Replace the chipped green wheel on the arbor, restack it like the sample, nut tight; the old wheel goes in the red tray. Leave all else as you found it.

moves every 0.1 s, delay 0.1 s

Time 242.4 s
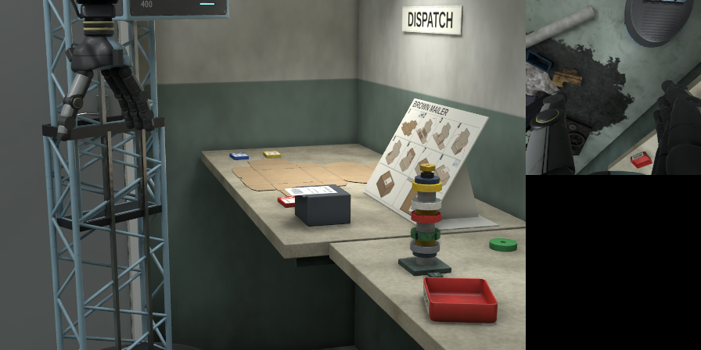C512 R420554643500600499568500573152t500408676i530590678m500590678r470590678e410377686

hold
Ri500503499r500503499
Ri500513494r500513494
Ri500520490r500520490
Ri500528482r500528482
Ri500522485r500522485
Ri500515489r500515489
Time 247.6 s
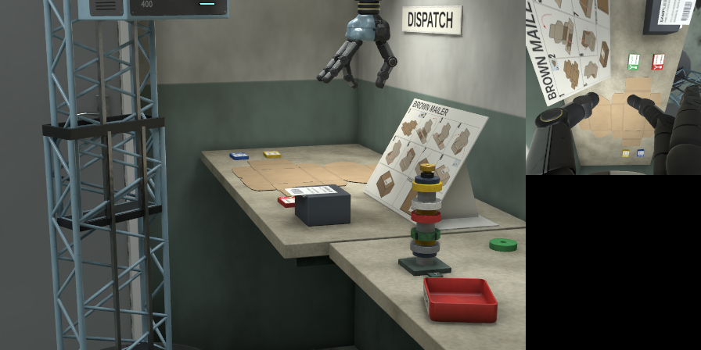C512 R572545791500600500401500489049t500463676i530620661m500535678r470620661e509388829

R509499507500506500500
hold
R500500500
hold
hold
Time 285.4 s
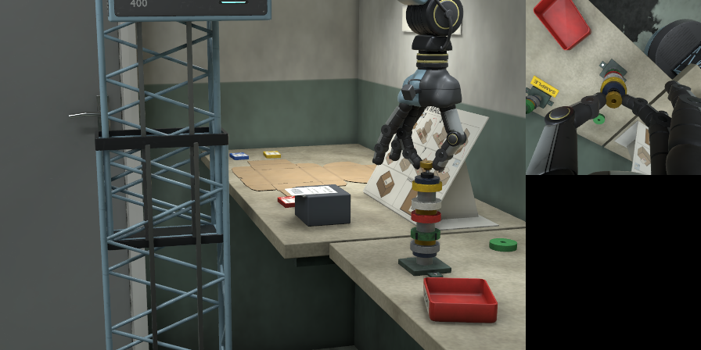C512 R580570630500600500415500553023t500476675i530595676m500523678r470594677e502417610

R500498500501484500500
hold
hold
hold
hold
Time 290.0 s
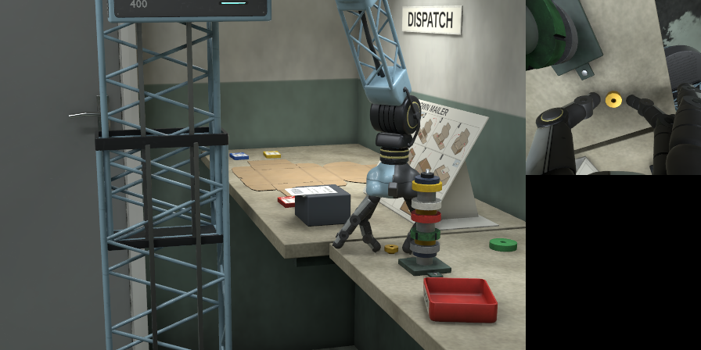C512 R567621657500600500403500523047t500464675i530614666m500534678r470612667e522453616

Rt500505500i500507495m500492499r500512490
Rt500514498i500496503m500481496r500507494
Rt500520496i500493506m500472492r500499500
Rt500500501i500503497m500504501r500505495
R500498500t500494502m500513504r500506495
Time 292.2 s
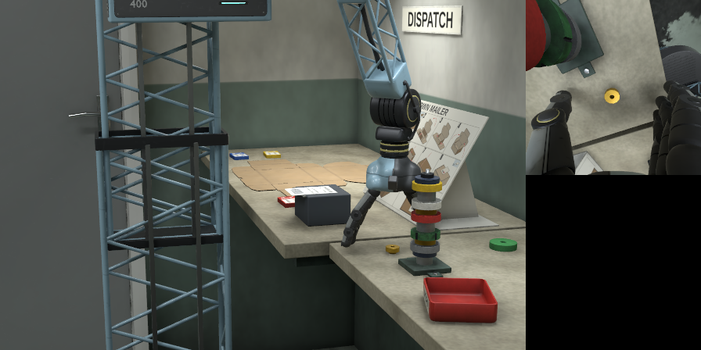C512 R567617657500600500403500523152t500411677i530591678m500589679r470590679e521450616

R500497500t500500499i500497501m500498500r500497500
R500489500t500505500i500493501m500494500r500494500
R500479500t500509500i500490500m500491500r500491500
R500467499t500510500i500489500m500490500r500490500e491474496
R501458498t500510499i500490499m500490499r500490499
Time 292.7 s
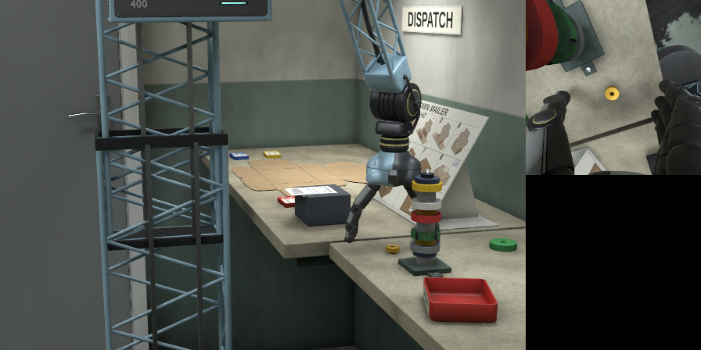C512 R567611657500600500403500523144t500415677i530582679m500582679r470582679e519443615

R502451495t500508499i500490499m500489499r500490499
R502449494t500507499i500490499m500490499r500490499e483458498
R504451492t500506500i500490500m500490500r500489500e481463497
R504459491501501500500t500507500i500490500m500489500r500489500e482470497
R503469492500504500500t500508500i500489500m500488500r500489500e486477498
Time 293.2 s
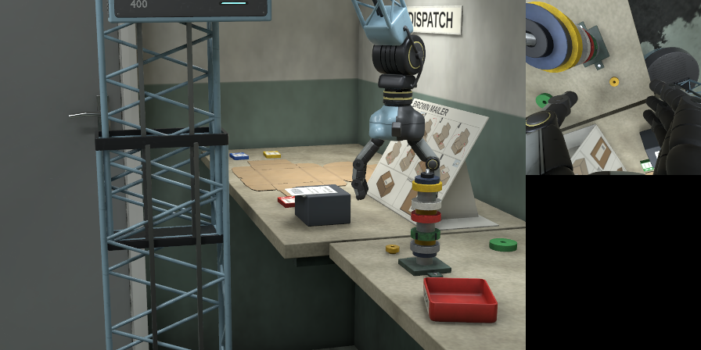C512 R568588654500600500403500523119t500426676i530568678m500568678r470568678e513425615

R504474492500509501500t500509500i500488500m500488500r500489500
R505470490500518501500t500509499i500488500m500489500r500488500
R507464486501525500500t500509499i500494500m500494500r500494500
R509459481501529500500t500509500i500495500m500495500r500495500
R510459478500530500500t500510500i500496500m500497500r500497500
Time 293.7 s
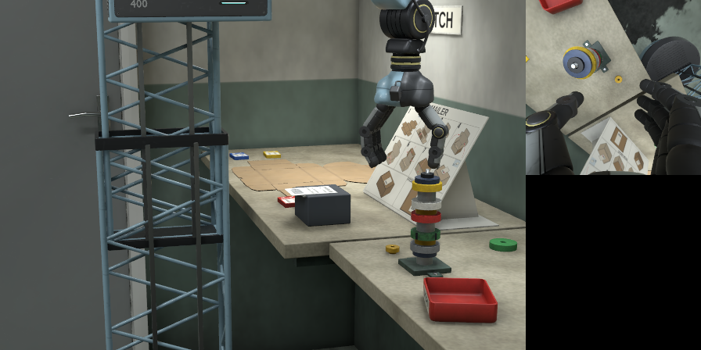C512 R571568648500600500414500551090t500438675i530552678m500551678r470551678e503409615

R510466478500528501500t500511500i500497500r500497500
R509476481500526501500t500502500i500497500m500497500r500497500e489488500
R508486483500526500500t500501500i500499500m500499500r500499500e494494500
R506494485500525500500t500502500e500496502
R505500490500520500500t500505500i500498500m500498500r500498500e503498503
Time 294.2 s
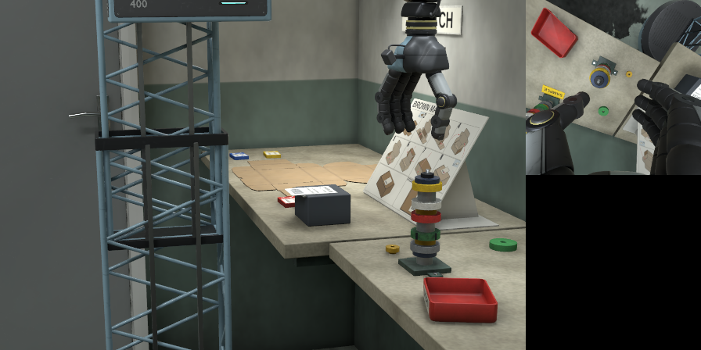C512 R576554637500600501451499587079t500446676i530548678m500548678r470548678e499402616

R504504493500513500500t500511500i500495500m500495500r500495500e504502502
R503509493500506500500t500502500i500501500m500500501r500500501e505507499
R503517492500502500500i500502500m500502500r500501500
R504529492
R504540493i500501500
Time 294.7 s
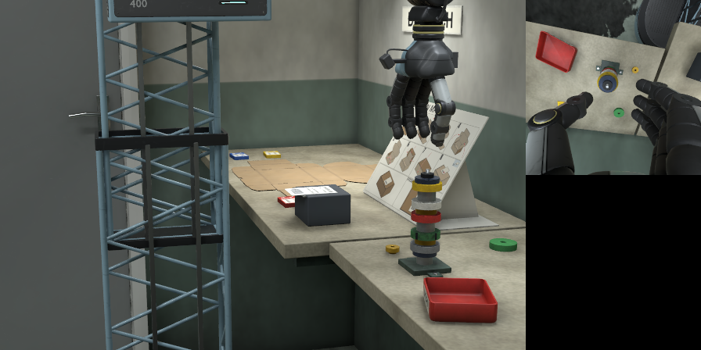C512 R578558633500600501467499594072t500451676i530547678m500547678r470547678e501405616

R503548493
R501550496
R500547498
R500540499e512530498
R500530500
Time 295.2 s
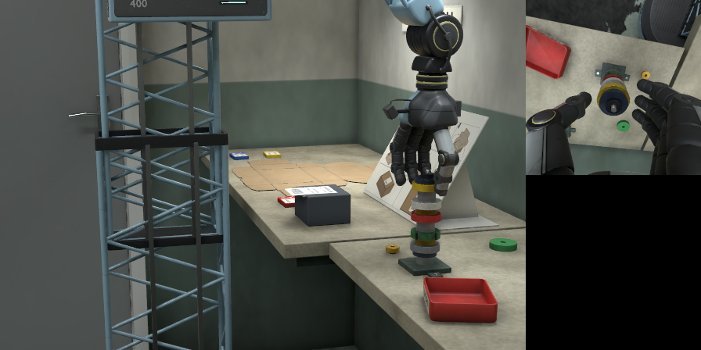C512 R580585630499600501467498594075t500450676i530548678m500548678r470548678e511426613

R499522500
R499517500
R500513501
hold
hold
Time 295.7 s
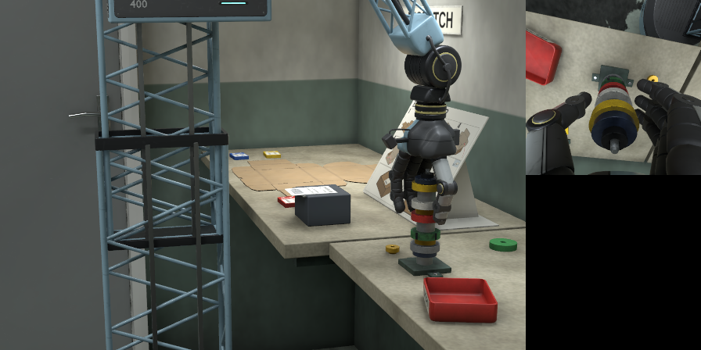C512 R580595630499600501467499594075t500450676i530548678m500548678r470548678e513432613

R499499500
hold
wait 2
Rt500503500i500497500m500497500r500497500
R500500499t500505500i500495500m500495500r500495500
hold
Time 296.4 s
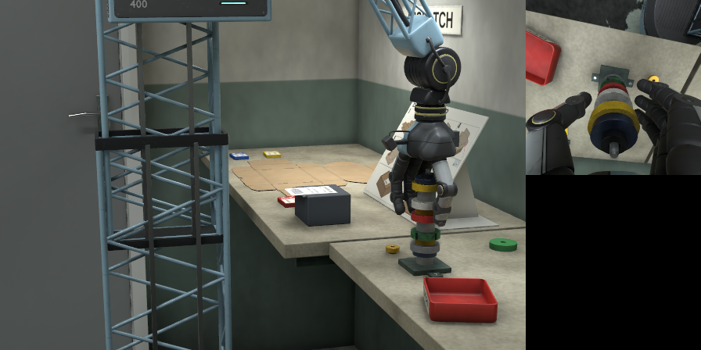C512 R580595630500600501467499594073t500451676i530547678m500547678r470547678e514432613

Rt500505500i500495500m500495500r500495500
Rt500505500i500495500m500495500r500495500
Rt500505500i500495500m500495500r500495500
Rt500505500i500495500m500495500r500495500
Rt500505500i500495500m500495500r500495500
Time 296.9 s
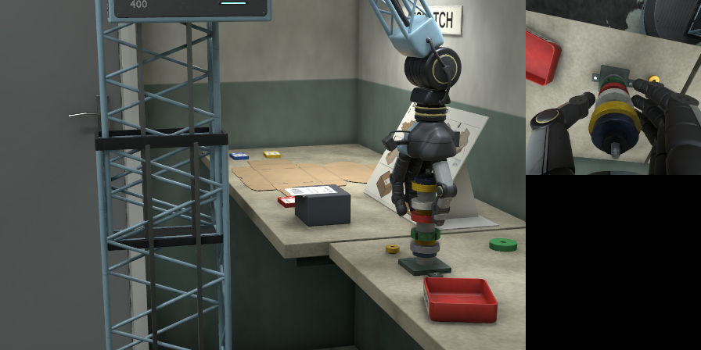C512 R580595630500600501467499594059t500458676i530540678m500540678r470539678e514432613

Rt500505500i500495500m500495500r500495500
Rt500505500i500495500m500501500r500495500
R500500500t500499500i500495500m500501500r500495500
Rt500499500i500495500r500495500
Ri500495500r500495500
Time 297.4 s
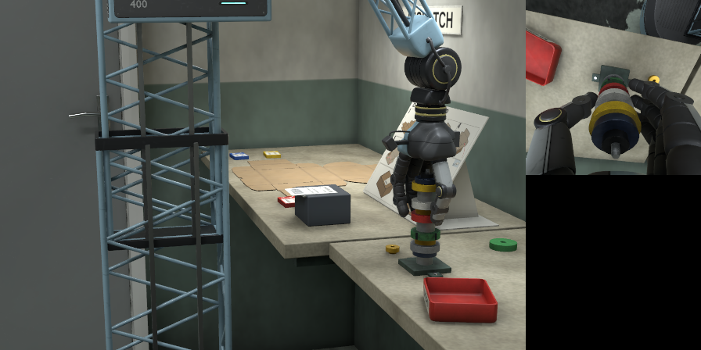C512 R580595630500600501467499594056t500461676i530532678m500540678r470532678e514432613

Ri500495500r500495500
Ri500495500r500495500
Ri500495500r500495500
Ri500495500r500495500
Ri500495500r500495500
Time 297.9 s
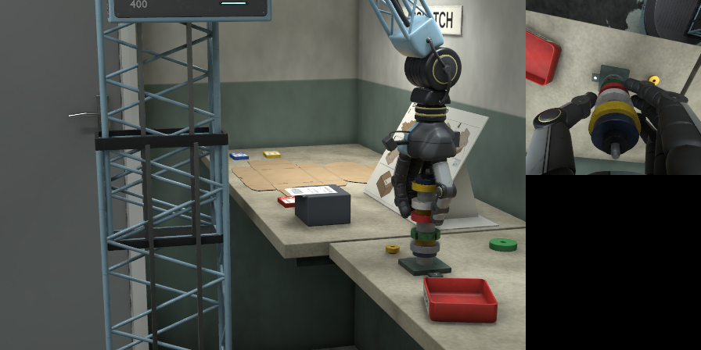C512 R580595630500600501467499594056t500460676i530526678m500540678r470526678e514432613

Ri500495500r500495500
Rt500507499i500497499m500496499r500497499
Rt500522495i500491497m500489498r500491497
Rt500535488i500484494m500482496r500484494
Rt500537485i500482492m500480495r500482492
Rt500537485i500481493m500477495r500479492
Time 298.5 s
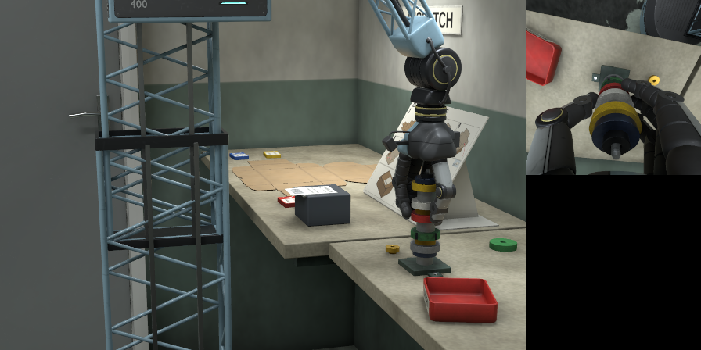C512 R580595630500600501467499594050t500464675i530520677m500538678r470521677e514432613

hold
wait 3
R499494501
R499488501
R500481501
R500475501
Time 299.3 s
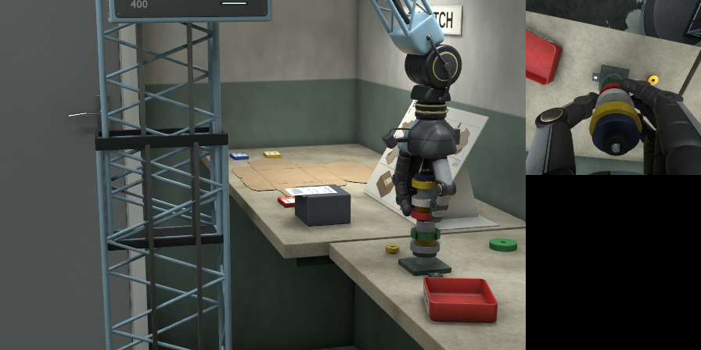C512 R580592630500600501467499594050t500464675i530520677m500538678r470521678e513430613

R500469501
R500467501
R499471500
R499476500e490489497
R500482500e492493497
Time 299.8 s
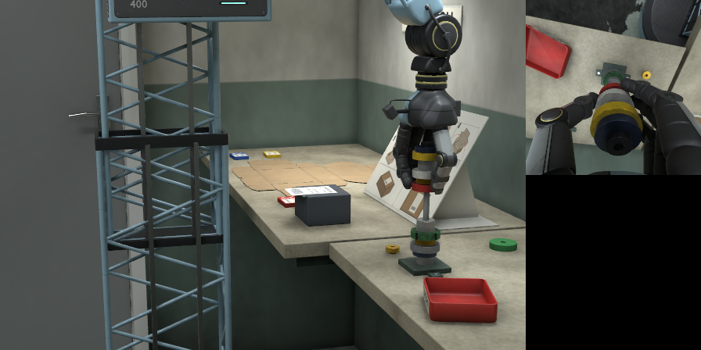C512 R580578630500600501467499594050t500465675i530520677m500538678r470521678e508419614

R500487501e495494499
R500492501e498497500
Re500499500
hold
hold
R499491500
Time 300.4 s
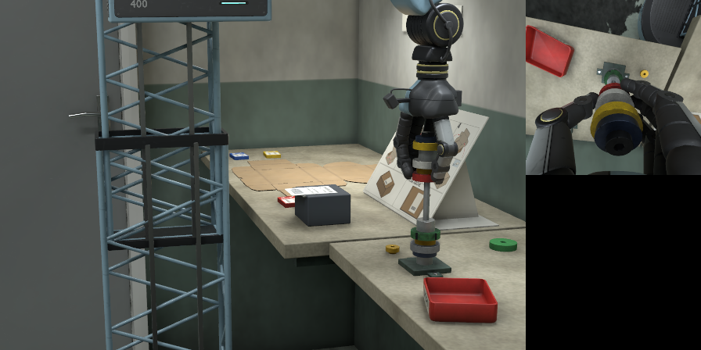C512 R580575630499600501467499594050t500465675i530520677m500538678r470521678e507418613

R500483500
R500474500
R501469500
R504470499
R508475498
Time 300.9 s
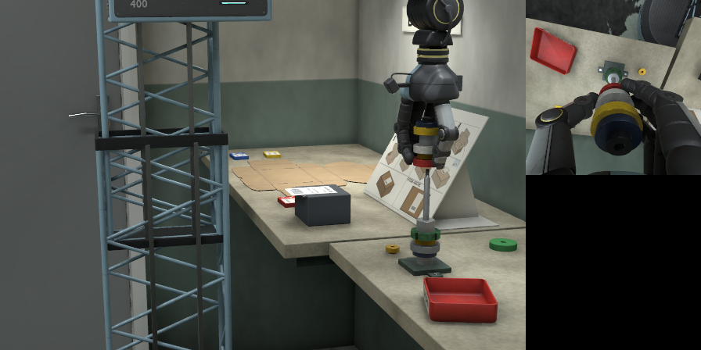C512 R580564630500600501466499594050t500465675i530520677m500538678r470521678e503409615

R513485496
R517493495
R523503495501502500500
R528511494500504500500
R533522492500505500500
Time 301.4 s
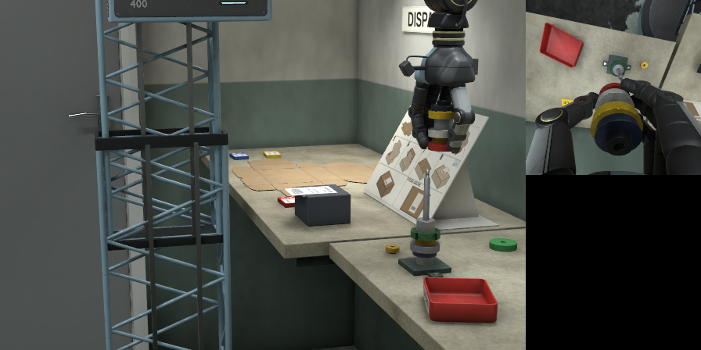C512 R589561628500600502469498595050t500465675i530520677m500538678r470521678e507414615

R536530491500504500500
R535536492500504500500
R532540492499504499500
R528543493499504499500e523547507
R524546494499503499500e520550507
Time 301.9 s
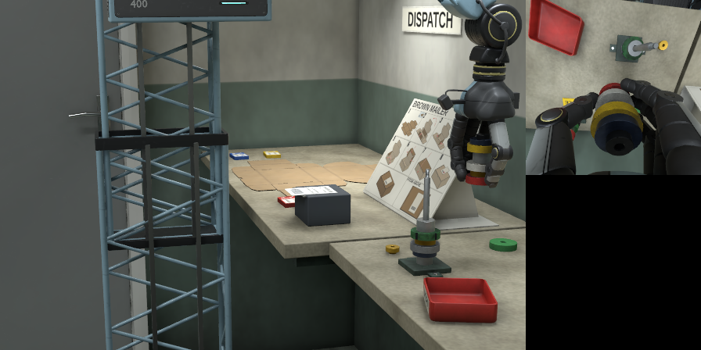C512 R606578624499600502475498597050t500465675i530520677m500538678r470521678e519433617

R519549495
R514550496i500483494m500476494
R510547499
R506543499
R503535499
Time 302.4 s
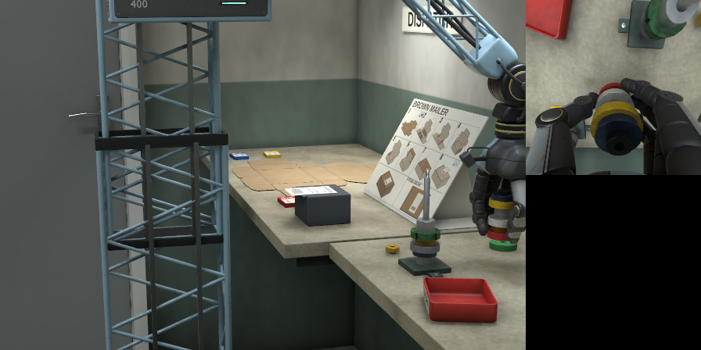C512 R616604621499600502478498598050t500465675i530520678m500538678r470521678e528460622

R500527499
R500518500
R499512500
R500507500
R499505500
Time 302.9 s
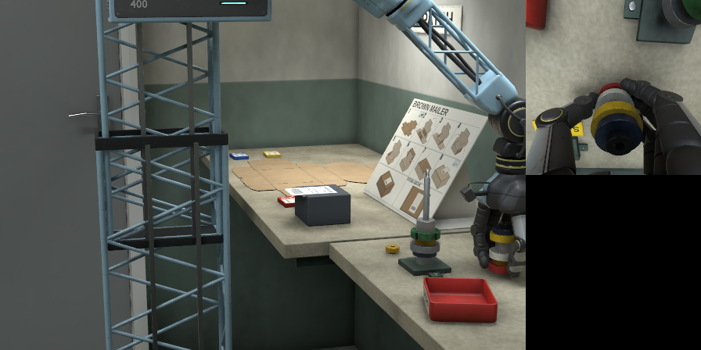C512 R617620621499600501478499598050t500465675i530520678m500538678r470521678e531474626

R499502500
hold
hold
R500498500
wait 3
R500500500t500522494i500489497m500485497r500487496
Rt500504499i500498499m500497499r500498499
Rt500499500i500501500m500501500r500501500
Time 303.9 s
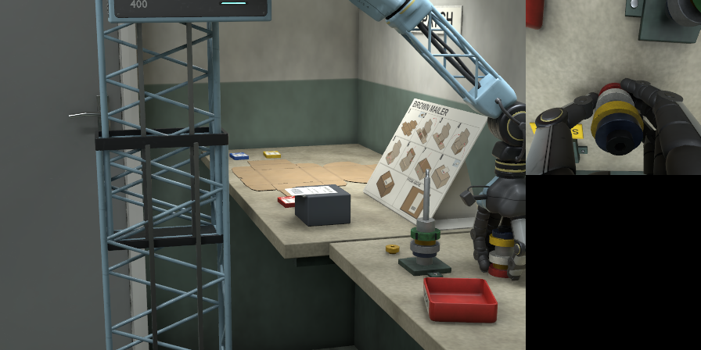C512 R617620621500600501478499598050t500464675i530521678m500538678r470522678e531474626

hold
Rt500499500i500501500r500501500
Rm500501500r500501500
Rt500496500i500504500m500504500r500504500
Rt500492500i500512500m500508500r500512500
Rt500486500i500522499m500510500r500521499
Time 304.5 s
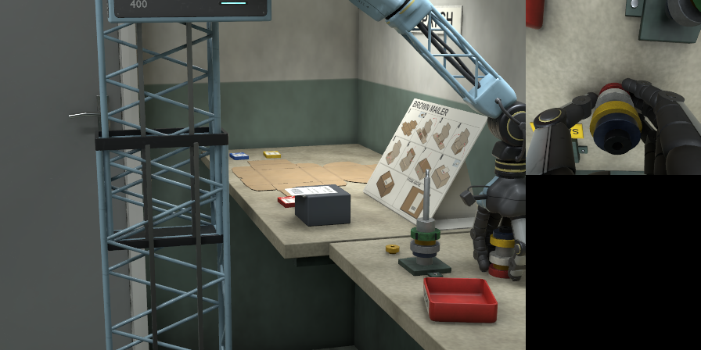C512 R617620621500600501478499598057t500461675i530524678m500542678r470525678e531474626

Rt500482500i500526499m500510500r500528499
Rt500484500i500515500r500523499
Rt500487500i500506500r500507500
Rt500503501m500497500r500497501
Rt500505500i500499500m500495500
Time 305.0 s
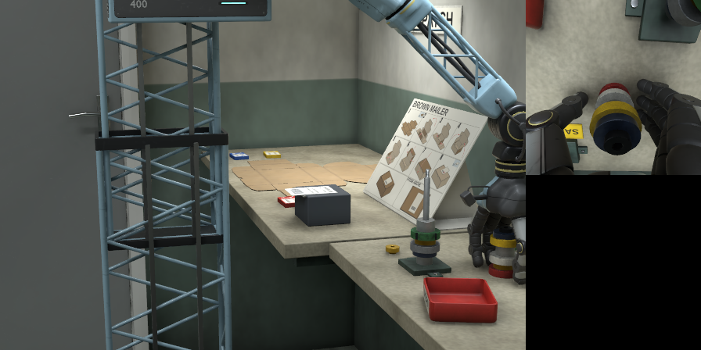C512 R617620621500600501478499598087t500441675i530548678m500552678r470552677e531474626

R499499500r500496500
R499497500t500505500r500498500
R500495500t500505500
R500494500t500507500i500496500m500497500r500497500
R499495500t500501500i500499500m500499500r500499500
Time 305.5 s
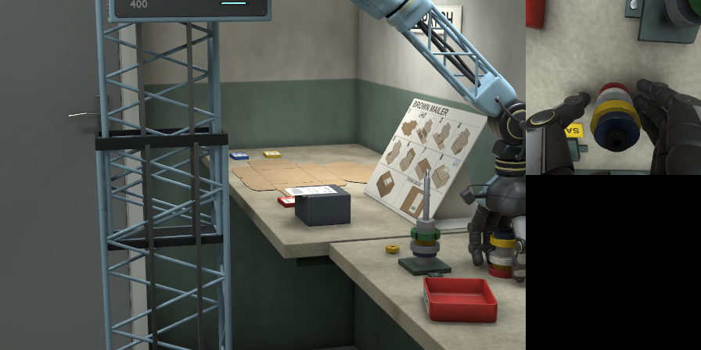C512 R617619621500600501478499597075t500449676i530547678m500547678r470547678e531472626

Rt500501500
R500499500r500501500
hold
hold
Rt500499500i500503501m500502500r500503501
Rt500490503i500520502m500511502r500517502
